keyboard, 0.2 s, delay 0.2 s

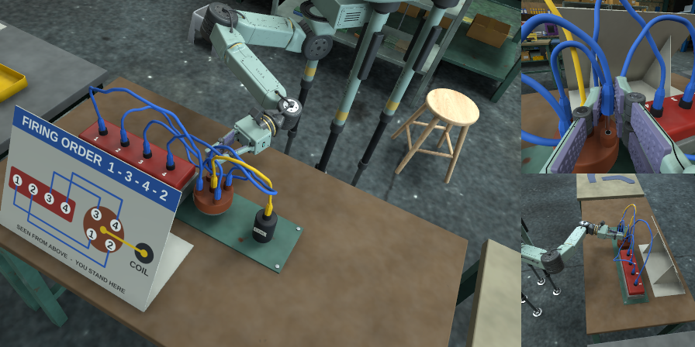R -16 723 654, -74 7 -67, -68 0 74, 14. Base. Camera 1742, 10 76 64, 99 -13 0

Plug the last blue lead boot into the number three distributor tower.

> f11 x14
